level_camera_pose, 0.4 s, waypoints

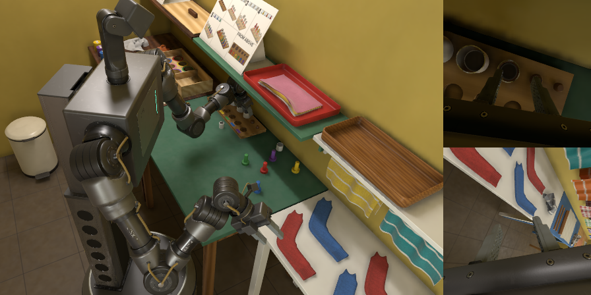R 188 885 624, 68 72 -14, 70 -69 -15, 50. L 187 1085 1546, 35 91 23, 55 0 -83, 47. Base. Camera 1155, 3 66 75, 100 -5 0
R547721406568572486570431485050 L547771636535591523555500417047 B500500500

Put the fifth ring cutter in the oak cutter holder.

L562770603536591522551500414047
